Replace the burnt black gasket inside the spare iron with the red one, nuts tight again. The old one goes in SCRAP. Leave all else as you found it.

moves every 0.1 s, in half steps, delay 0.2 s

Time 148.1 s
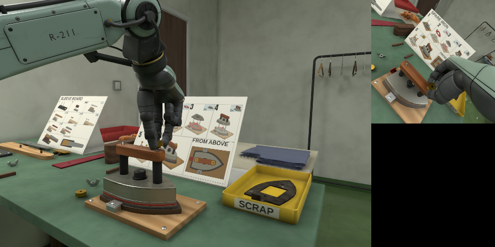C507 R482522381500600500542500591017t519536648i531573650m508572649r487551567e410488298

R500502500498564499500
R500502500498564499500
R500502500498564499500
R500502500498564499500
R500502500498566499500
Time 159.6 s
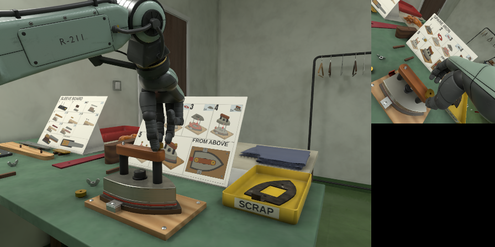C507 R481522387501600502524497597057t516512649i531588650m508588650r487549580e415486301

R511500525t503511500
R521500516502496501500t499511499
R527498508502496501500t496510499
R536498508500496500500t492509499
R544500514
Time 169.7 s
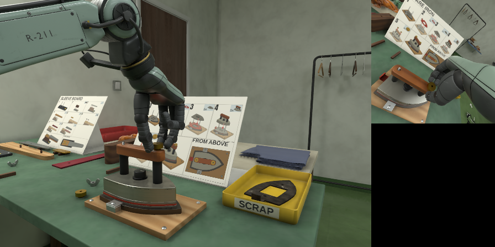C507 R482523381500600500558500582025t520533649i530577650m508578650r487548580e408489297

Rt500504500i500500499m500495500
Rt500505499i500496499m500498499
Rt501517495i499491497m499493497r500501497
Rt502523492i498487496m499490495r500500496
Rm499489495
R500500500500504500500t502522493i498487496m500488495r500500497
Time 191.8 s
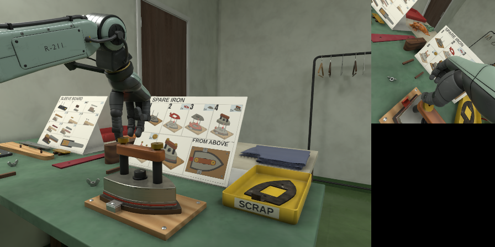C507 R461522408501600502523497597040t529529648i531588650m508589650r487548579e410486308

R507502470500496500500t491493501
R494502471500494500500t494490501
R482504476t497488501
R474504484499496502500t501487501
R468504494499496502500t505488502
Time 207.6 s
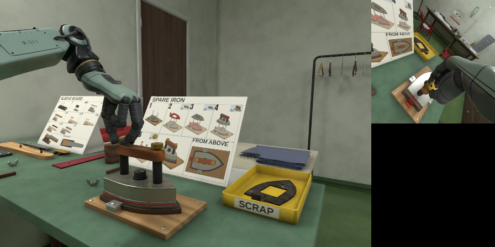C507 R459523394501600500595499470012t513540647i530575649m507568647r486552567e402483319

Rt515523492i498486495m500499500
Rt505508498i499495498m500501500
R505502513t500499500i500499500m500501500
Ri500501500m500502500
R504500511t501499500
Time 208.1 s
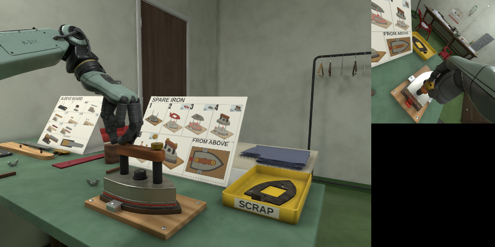C507 R458523394501600500595499470011t514540647i530577649m507564645r486552567e402483320

Ri500501500m500503501
R504500511499492502500t502498500i500503500m500505501
R504500511499462502500t504492500i500508500m501514502r500498504
R505500509502432501500t505489501i500511501m502521504r500499506
R505500509502422501500t504492501i501511501m502524505r500499506
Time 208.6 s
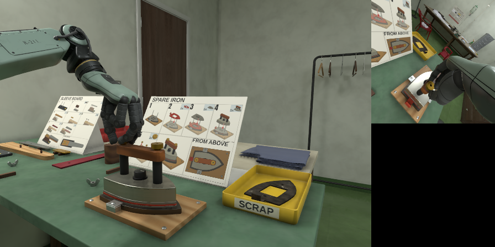C507 R458523395500600499597500475016t514537647i530579649m506565645r486552567e401484317

R502502501500424500500t502497501i501503500m502513503r501499507
R499500497502426501500i500497500m500501501
R499500497502430501500t501501500i500495500m500496500r500498505
R501502498503434499500i500496500m500495500r500499503
R500502500502434501500
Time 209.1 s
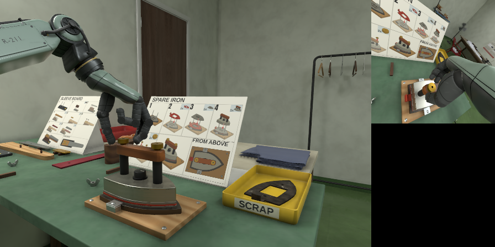C507 R459523396500600499590501543040t519528648i531587650m508587650r487550577e400489303

R500500500500436500500m500499500
R501500498502438501500i500499500
R501500498502440501500
R501498498503462499500
R500498500502486501500
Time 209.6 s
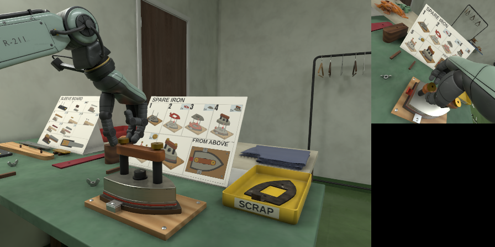C507 R459523396500600499549501587036t519529648i531584650m508583650r487549579e403489299

hold
R500500500500500500500
Ri500499500m500499500
Rt500503500i500495500m500495500
R500498500t500504500
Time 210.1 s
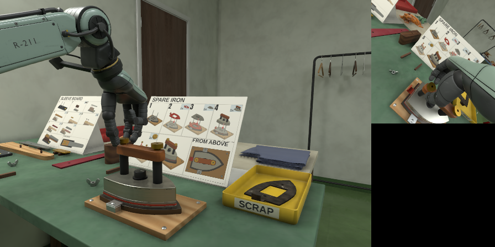C507 R459523395500600500538500592035t519529648i531583650m508583650r487549579e403489299

Ri500495500m500495500
R500500500t500503500i500495500m500495500
R500502500t500503500i500495500m500495500
Rt500503500i500495500m500495500
Rt500503500i499500500m500498500
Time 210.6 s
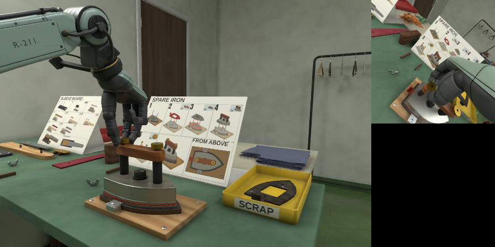C507 R459523395500600500538500592023t520534648i531576650m508575650r487549579e403489299

Rt500499500i500498499
Rt501510498i499493498m499495498r500500499
Rt502522493i498487496m499489495r500500496
Rt503530489i497484494m499485493
Ri497484494r500500496
Rt504530489i498483494m499485493r500500497
R500500500500504500500r500500497
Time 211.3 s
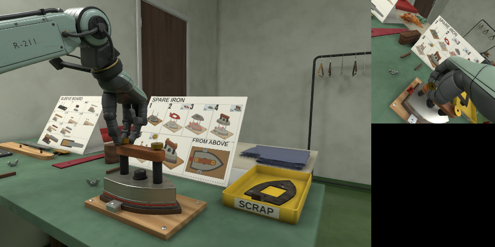C507 R459523395500600500538500592017t519537648i531574650m508573649r487549576e403489299

R500500500500524500500r500501497
R500500500500548500500r500501497
R500500500500560500500
R501500498498564499500t508530489i496485495r500501497
R500500500498564499500
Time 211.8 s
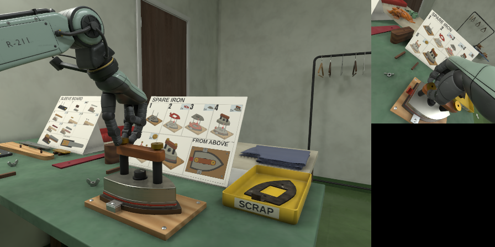C507 R459523396500600500560500580016t515537648i532572649m507573649r487550571e400490299

R499498502500556500500
R500498500500532500500t513529489i496484494r500501498
hold
R501498498498502499500
hold
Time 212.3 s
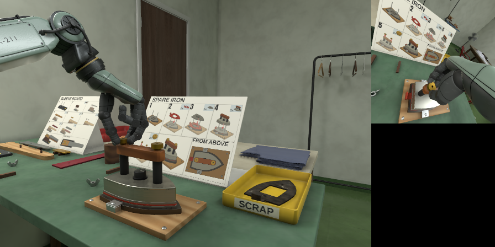C507 R459523396500600500589500547014t514538647i532571649m507572649r487551568e399489302

hold
R501500498500532500500t512529489
R501500498500562500500
R502500496498572499500
R502500496497576501500t514529489m500483493
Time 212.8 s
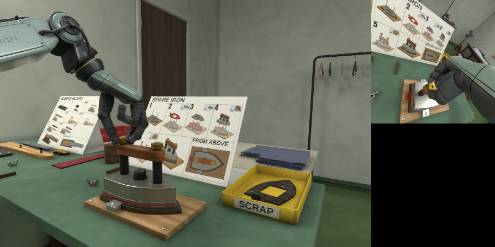C507 R459523396500600501595500532015t515538647i532571649m507574649r487551567e400488306

R502500496499554502500
R501500494
Rt518530489m500482492
hold
Rt516526491i497488495m499484493
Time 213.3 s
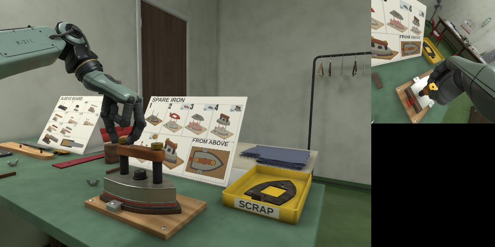C507 R459523396500600501599500490015t513538647i532570649m507575650r487551567e401485315

Rt506511497i498494498m499494498
R500502500t497500500i500498500m499502501
Ri500498499m500504501
R499500502t497500499i500499499m500504500
Rt499500499m500503500
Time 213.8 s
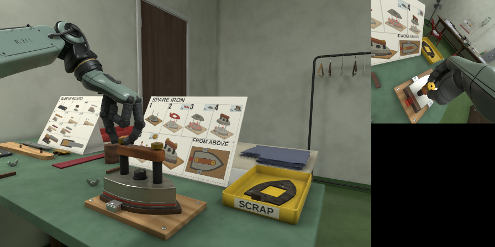C507 R459523395500600500599500489018t515536648i532573650m507573650r487551567e401485315

Rt500498499i499501500m500503500
Rt501494500i499506500m500506500r500499502
Rt504492501i499511500m501508500r500498506
R500486500t505490501i499515500m501510500
R501468498501498498500t504490501i499512500m501511500r500499507
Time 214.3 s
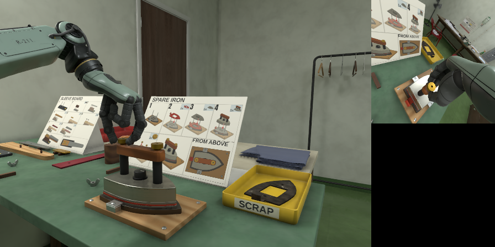C507 R459523395500600500599500488027t513532647i532577650m507580650r487551568e401485315

R501454494503490493500t503490500i500510500m500511500r500499507
R498448486508478488500t502492500i500506500r500499506
R497446472510472487500
R499450458511470485500
R502458448511470485500
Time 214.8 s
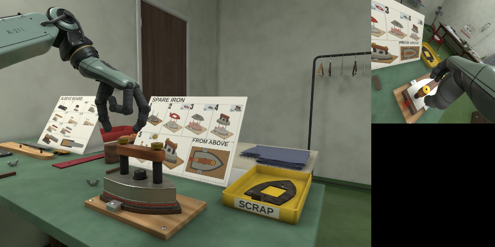C507 R459512394506600505600494500058t519518648i531594650m508595650r487548579e399488308

R502462444513470486500
R501464445513470486500
R502466448511472485500
R502472457508478486500
R502480468507484490500
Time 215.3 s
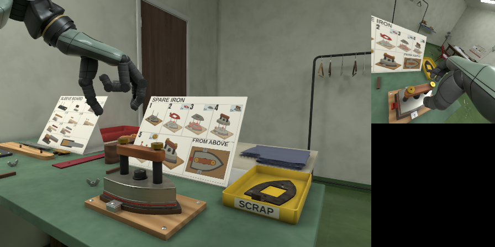C507 R460500380516597519594479527059t519517648i531595650m508595650r487548579e391492285

R499490482504490495500
R501496494
hold
R500500500
hold
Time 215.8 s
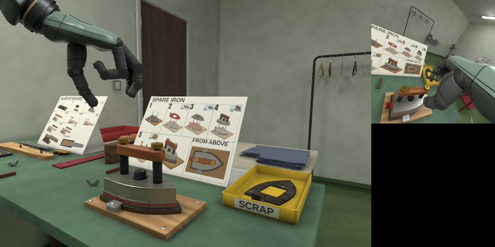C507 R460496374519595525589472536059t519517648i531595650m508595650r487548579e388492278

hold
hold
hold
hold
hold
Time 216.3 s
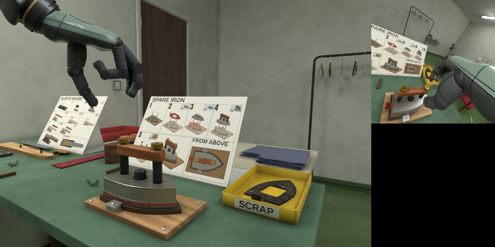C507 R460496374519595525589472536059t519517648i531595650m508595650r487548579e388492278

hold
hold
hold
hold
hold
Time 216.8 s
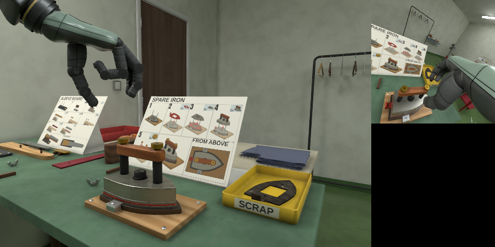C507 R460496374519595525589472536059t519517648i531595650m508595650r487548579e388492278

done
